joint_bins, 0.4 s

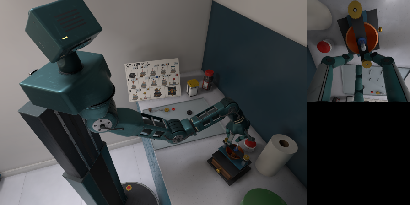R joints -35 47 67 -18 -79 -154, 579 313 183, 0 0 -100, -99 -13 0, 30, tips 0 -25 152, 21 12 152, -18 10 151. Torso joints 810. Base. Camera 407 -344 991, -26 68 -68, 95 32 -4

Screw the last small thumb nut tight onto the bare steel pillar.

122 121 142 125 120 131 56 128 128 128 128 128 128 123 131 130 128 128 128 128
